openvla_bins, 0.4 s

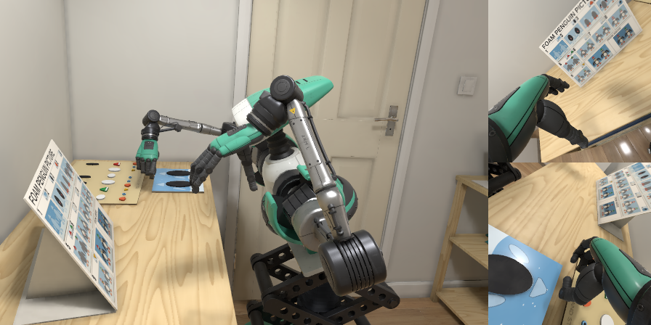R -334 56 1482, -5 94 32, 9 33 -94, 16, tips 17 25 106, 17 69 108, 7 43 74, -10 40 66, -22 39 59. L -39 46 825, -8 95 29, 99 4 15, 96, tips 15 12 123, 21 -106 124, 4 -106 125, -13 -107 122, -28 -104 102. Base. Camera 561, 7 -95 -29

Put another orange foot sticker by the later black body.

86 148 70 124 118 125 45 128 128 128 128 128 128 128 128 128 128 128 128 128 128 128 128 128 128 128 128 128 255 128 128 128 128 128 128 128 128 128 128 128 128 128 128 128 128 128 128
